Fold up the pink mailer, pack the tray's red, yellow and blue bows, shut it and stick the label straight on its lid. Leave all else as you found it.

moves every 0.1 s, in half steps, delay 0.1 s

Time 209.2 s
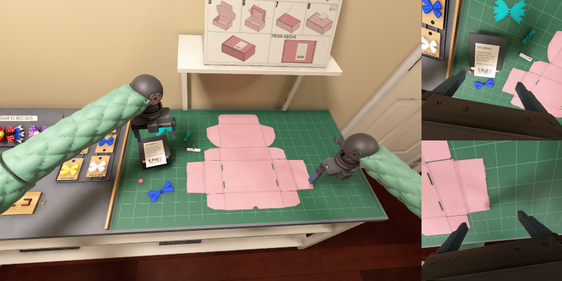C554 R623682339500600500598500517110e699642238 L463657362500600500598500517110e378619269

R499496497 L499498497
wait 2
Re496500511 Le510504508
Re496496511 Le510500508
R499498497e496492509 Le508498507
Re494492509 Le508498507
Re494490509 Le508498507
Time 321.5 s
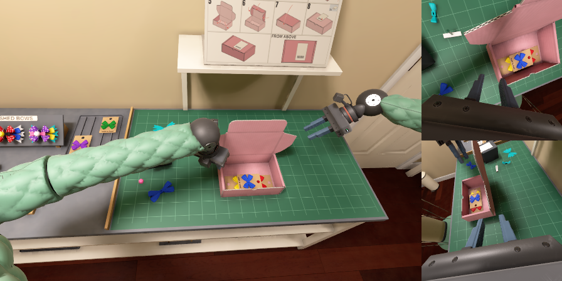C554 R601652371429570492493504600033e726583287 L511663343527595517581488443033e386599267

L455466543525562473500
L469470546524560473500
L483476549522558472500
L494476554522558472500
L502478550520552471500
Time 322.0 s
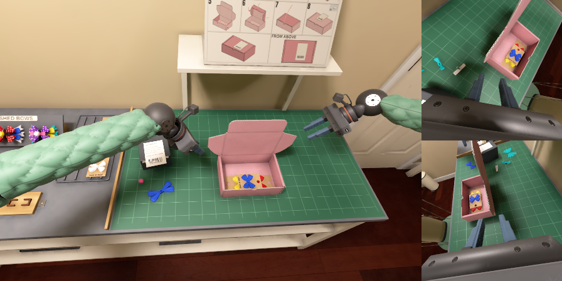C554 R601652371429570492493504600033e726583287 L501655357560579512530491405033e381594260

L503482537516542476500
L501488524510528485500
L501492509505514493500
L500494500
hold
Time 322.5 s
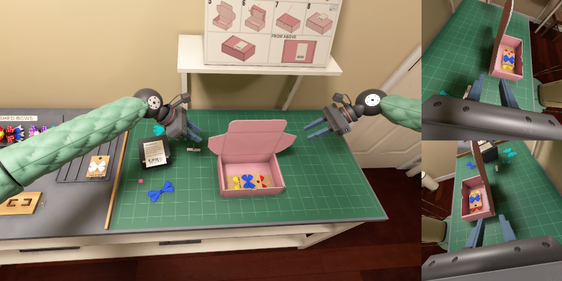C554 R601652371429570492493504600033e726583287 L501652363571570503508496400033e384598262

hold
hold
hold
L503500499
hold
hold
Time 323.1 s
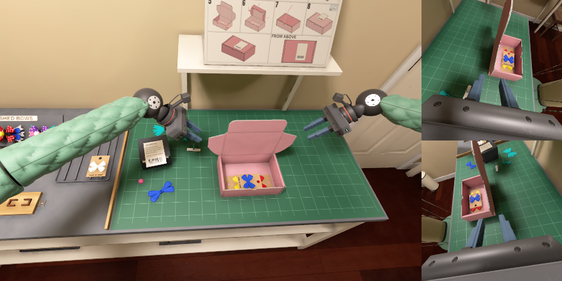C554 R601652371429570492493504600033e726583287 L502653363571570503508496400033e384598263

hold
R472526495 L527524498
R445552493500500500495 L555550498500500500494e535534537
R439560491 L562558501
R453546494500500500493 L546544503502500501493
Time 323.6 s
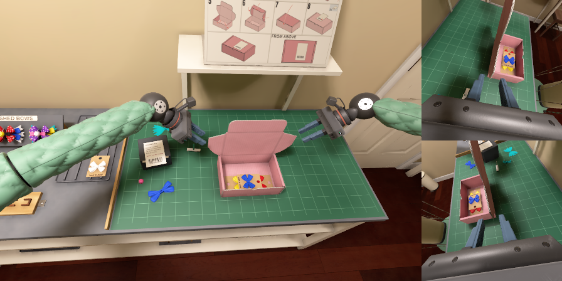C554 R594659370429570492493504600028e721588291 L509660363571570503508496400027e388603267

R472524494 L527524498
R488506493 L512506496
L504496495
R500496496500500500478 L501496496500500500478
hold
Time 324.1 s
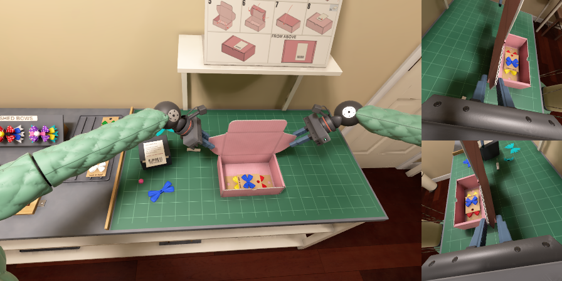C554 R589664369429570492493504600012e719590293 L514665363571570503508497400012e390605269

hold
hold
hold
hold
R499498497500502500500 L499498497500496500500
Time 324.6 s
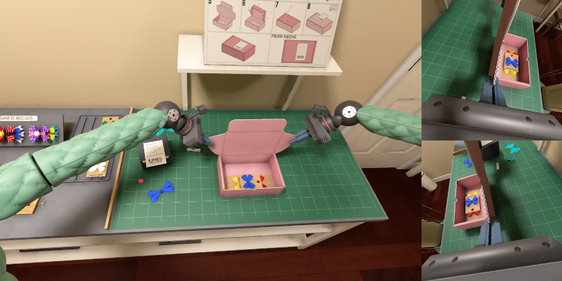C554 R589664369429570492493504600002e719590293 L514665364571570503508497400002e390605269

R499498491501518498500 L499498491500480500500
R500498485501536498500e518480486 L502498484502464501500
R498498478503544497500 L504498478502458501500
R497498480503546497500 L506500479502456501500
R497500481501544498500 L507500481502456501500e497524475
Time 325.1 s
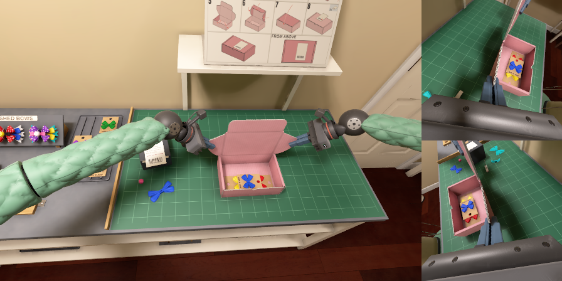C554 R589664366431571517526502597002e724585289 L515664360565571527540498408002e386603263

R494500483501542498500e506508490 L507500483502458501500e503540471
R492500482503540499500e504542478 L508500484504460501500
R493500480503540499500e501566470 L511500483504460501500
R492500482504540500500 L514502482504460500500
R492502482504540500500 L513502484504460500500
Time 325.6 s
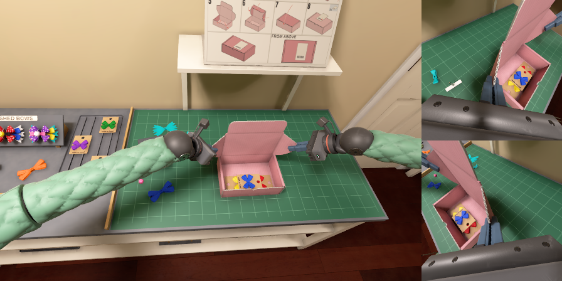C554 R587664361443570543559499581002e727594281 L517664356550570551571501429002e387613255

R486502482506544502500 L515504482507456498500
R484504481507552503500 L520504482509448499500
R481506478511558504500 L522506481511442498500
R477508476515560506500e445614487 L525510480517440496500
R476512473522566509500e428626487 L528512479524436492500
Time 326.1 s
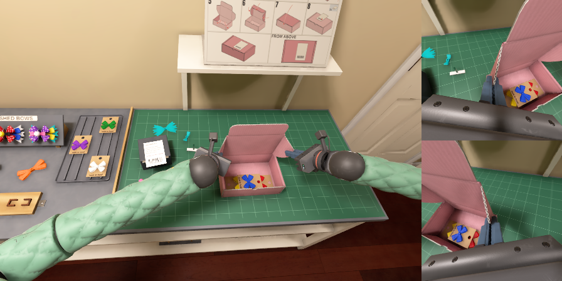C554 R583665356470562573591496541002e719619275 L522666351518561577596505474002e400639248

R475514475527562513500 L528516477530440490500
R476518473531558514500 L526518478532442489500e609616457
R479518477533546515500e419618453 L521520478535454488500e593590455
R486518480534532513500 L516520481534468490500e566562457
R492520482532520511500 L512522481534480494500
